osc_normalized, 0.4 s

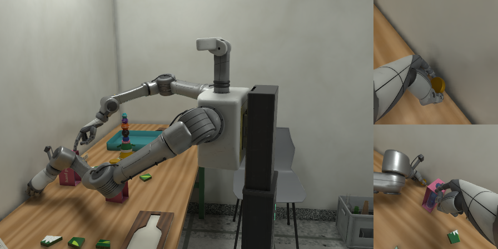R 708 -50 950, -15 25 -96, 92 40 -4, 0, tips 27 85 102, 31 119 132, 5 44 70, -11 40 64. L 867 160 806, 56 -42 -71, -28 -91 32, 27, tips 14 -20 134, 17 -78 135, 7 -47 78, -11 -43 69. Base. Camera -230 1355 1494, 29 -92 -26, -95 -30 -1

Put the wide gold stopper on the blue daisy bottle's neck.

[0.000, 0.000, 0.000, 0.000, 0.000, 0.000, 1.00, 0.000, 0.000, 0.000, 0.000, 0.007, -0.004, 0.000, 0.000, 0.000, 0.000, 0.000, 0.000, 0.005, 0.009, -0.002, 0.000, 0.000, 0.000, 0.77, 0.001, -0.017, -0.004, 0.001, 0.014, -0.004, 0.000, 0.000, -0.018, 0.000, -0.001, -0.029, 0.000, 0.000, 0.000]
